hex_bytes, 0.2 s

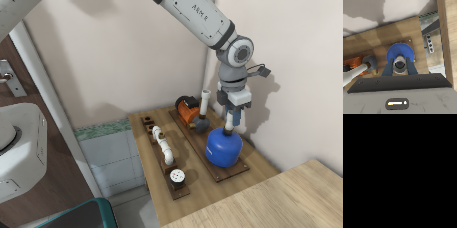R 208 308 418, 23 97 5, 20 0 -98, 33. Base. Camera 514, 1 57 82, 100 -1 0

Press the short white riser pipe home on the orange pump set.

7DE804898800800800FFF800800800
